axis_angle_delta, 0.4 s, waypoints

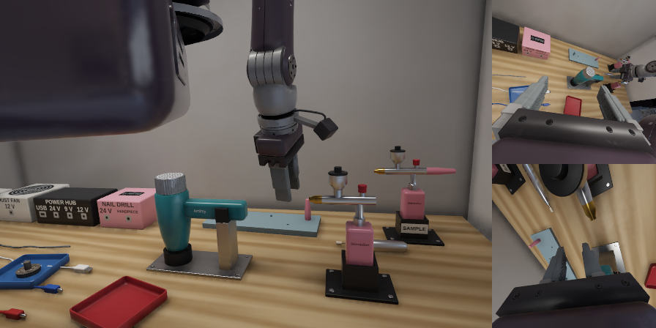R 315 -377 1018, 26 -16 -95, -74 60 -30, 32. L 327 95 1212, 49 -65 -58, -56 -75 36, 94. Base. Camera -228 -229 1177, 97 -13 -19, -14 -99 -6

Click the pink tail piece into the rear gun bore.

right position: 6.3 -2.0 -1.7; rotation: 0.27 -0.52 -0.81 44.8; gripper: 4.0
left position: 0.0 -0.1 0.0
base: 0.0 0.0 0.0
